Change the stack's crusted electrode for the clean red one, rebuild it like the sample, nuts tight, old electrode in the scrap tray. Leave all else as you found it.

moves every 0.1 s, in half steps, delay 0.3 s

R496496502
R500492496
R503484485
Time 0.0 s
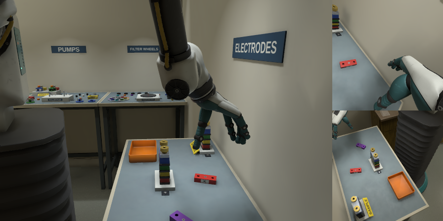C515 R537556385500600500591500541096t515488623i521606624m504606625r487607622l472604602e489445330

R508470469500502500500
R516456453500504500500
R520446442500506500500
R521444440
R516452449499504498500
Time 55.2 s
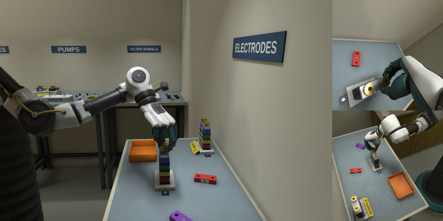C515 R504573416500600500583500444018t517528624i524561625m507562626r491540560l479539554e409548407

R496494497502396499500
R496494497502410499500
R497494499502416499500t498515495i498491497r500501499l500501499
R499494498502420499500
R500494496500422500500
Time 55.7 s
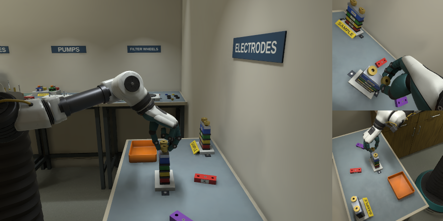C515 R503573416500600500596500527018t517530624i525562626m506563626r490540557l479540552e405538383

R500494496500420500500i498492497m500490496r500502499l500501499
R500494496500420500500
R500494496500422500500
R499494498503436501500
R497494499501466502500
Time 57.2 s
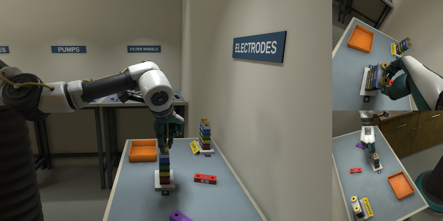C515 R504572416500600500543500590023t516527624i524566626m506564626r490543556l478542551e416529388

R498496505502582499500
R498498505502582499500i500501500m500502500
R499498503500588500500r500497503l500499501
R500498500500598500500t499499500r500498506l501498505
R501496502500608500500i499500499m501500499r500499505l501497505
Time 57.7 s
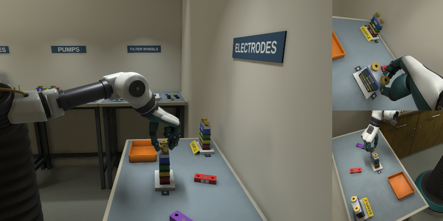C515 R503572416500600500592500539027t516526624i524568626m506567626r490543556l478542550e406533379

R499498503500612500500r500500503l501499506
R497498504499612503500r500500502
R496498502499612503500r500500502l500500503
R498498501499612503500r500500502
R498498501499610503500r500500502l500500502
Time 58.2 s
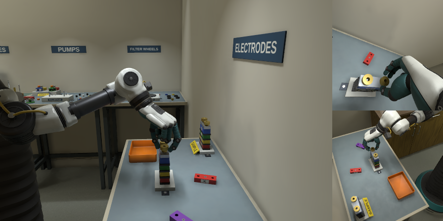C515 R503572416501600501586500449028t515525624i523569625m506568625r490541562l479539557e408548403

R496496502499602503500r500500502l500500501
R495496503499588503500t500501500
R495496503498576501500r500500501
R496496500500558500500
R496496500500532500500
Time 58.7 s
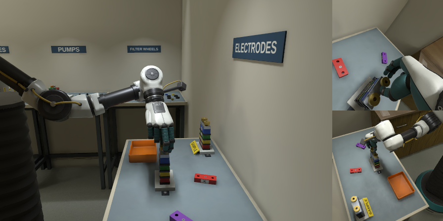C515 R504572416500600501512501401029t515525624i523569625m507568625r490541565l479539560e421539430

R496496500
hold
hold
Rt500504500i500496500m500496500
R496496502500498500500
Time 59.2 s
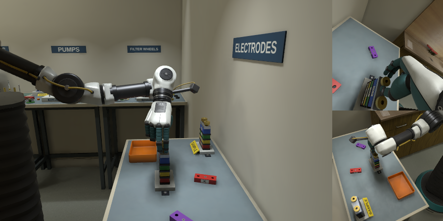C515 R504572416500600500486500401028t515525624i523569625m507568625r490541566l479539560e426530435

Rt500502500m500496500
R496496500500498500500t500499500i500496500m500495500
R495496498500496500500
R495496498500492500500i500496500m500501500
R496496500500472500500i500496500
R496496502499446498500i500498500
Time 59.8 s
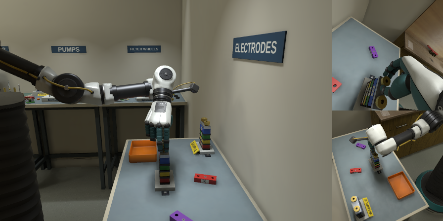C515 R504572416500600500487500401022t515527624i523564625m507564625r490541566l479539560e426530435

R496496502499422498500t500507499m500496499
R496496502500406500500t500509498i500498499m500494499r500500497l501500497
R496494500500396500500i499496498
R497494499502390499500t500509498i499495498m499495499
R497494499502388499500t499510498i499494498m499495498r500500497l501500497
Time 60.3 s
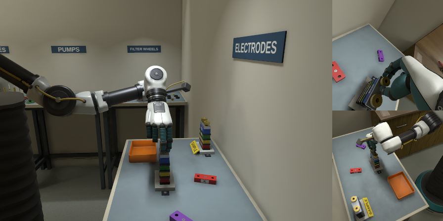C515 R504572416500600500530500404021t516527624i524562626m507563625r490541565l479539560e417544424

R498494501499388498500t499511497i499493498m500495498
R496494502499388498500t498513496m500494497r500500497
R496494502502390499500t498514495i499492497r499500497l500500498
R496492500503396501500t498513496m500493497l500500498
R497492499502406499500i498491497r500501497
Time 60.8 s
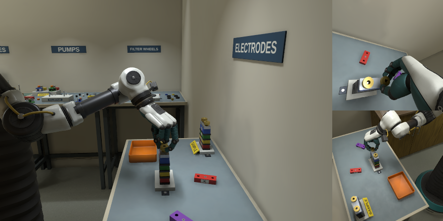C515 R504573416500600499596500471018t517528624i524562625m506561625r491540561l480539555e406545393

R497490499502414499500m500491497r500501498l500501498
R497490499502418499500
R499490498503420501500
R498490496502420499500t500512497r500502499l500501499
R498490496500420500500
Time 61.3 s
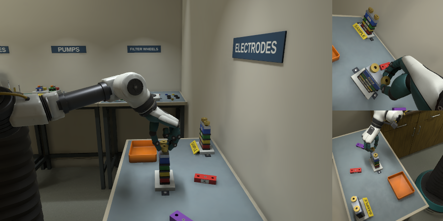C515 R503572416500600499584500554018t515530624i523563625m506563626r490541557l479540552e408531379

R498488496500422500500
R496492500501440502500
R495494503500470500500
R495496503500490500500t500511497i499494498m499494497l500501500
Rt500509498i500495499m500495498
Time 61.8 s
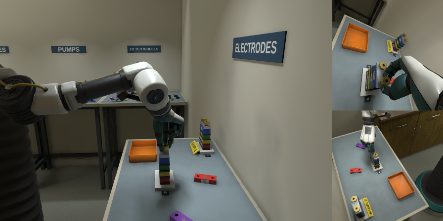C515 R504571416500600500530500595018t515529624i523562625m506562625r490543556l478541551e421527394

hold
Rm500495498
hold
hold
R494496501
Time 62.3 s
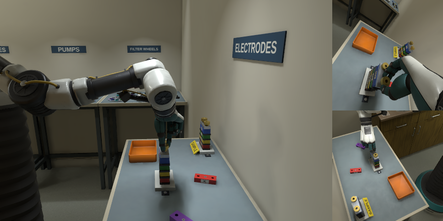C515 R504571416500600500522500598019t515528624i524561625m507561625r490543556l478542551e422526396

hold
hold
R496492502
R496484502
R496472502500502500500
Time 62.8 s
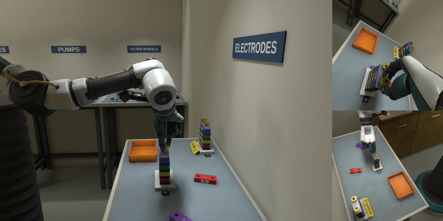C515 R503571416500600500522500598019t515528624i524561625m506561625r490543556l478542551e422526395

R492458502500506500500
R487452505500512500500
R478464509500526500500
R470486516500538500500t501512497m500494497
R461504520500550500500t501513496i498494498
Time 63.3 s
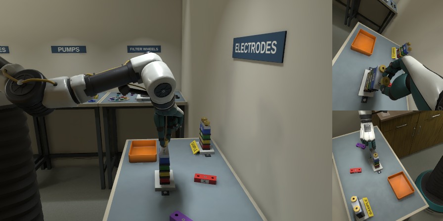C515 R503565417500600500526500596019t515528624i524561625m506561625r490543556l478542551e420525391

R458512524500556500500t501515496i498493498m500493497
R456516528502558499500
R457516529502560499500
R457518529503560501500
R455520530501560502500
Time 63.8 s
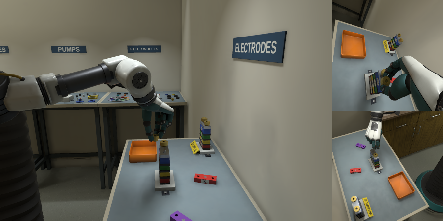C515 R494566421500600499564500577018t515528624i523561625m506561625r490543556l478542551e406522371

R455522530501564502500
R455526530500566500500
R457532527500566500500
R463548524500556500500
R470566520500544500500
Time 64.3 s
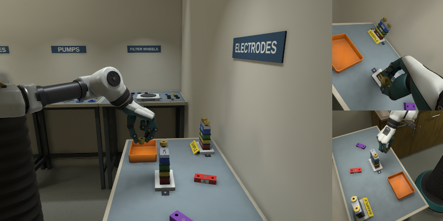C515 R483572428500600500595500532018t515528624i523561625m506561625r490543556l478542551e397531369

R481588515498528501500
R490598507498514501500
R496590502t501512497i499494498m500494497
R498570501t501513496i499493497m499493497
R498546501t501514496
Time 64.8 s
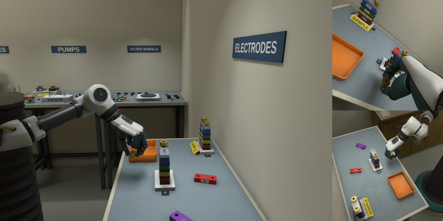C515 R476591432500600500600500498018t515528624i523561625m506561625r490543556l478542551e384558391

R498528501t500510498i499495499m500495498
R498510501
hold
Ri499495498
hold
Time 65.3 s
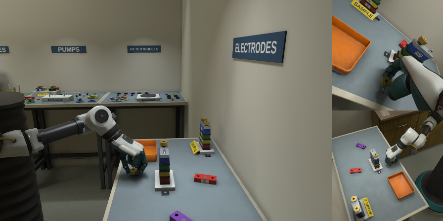C515 R476603432500600500600500498019t515528624i523561625m506561625r490543556l478542551e380561396

hold
hold
R499498503
R501498502
hold
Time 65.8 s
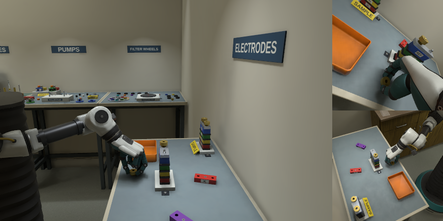C515 R476603432500600500600500498019t515527625i523561625m507561625r490543556l478542551e380561395

R501496502
hold
hold
hold
Rt500505499i500498499m500498499
Rt500501500i500499500m500499500
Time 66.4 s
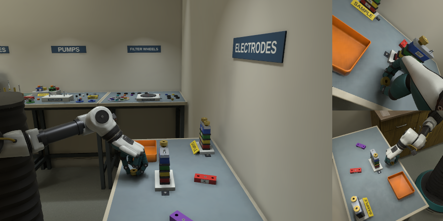C515 R477603432500600500600500498019t515527625i523561625m507561625r490543556l478542551e381561396

Rt500498500i500502500m500502500
Rt500496500i500504500m500504500
Rt500491500i500511500m500511500r500499502l500499501
Rm500510500r500497503l501497503
Rt500497499r500498506l500499504
Rr500499504l500499503
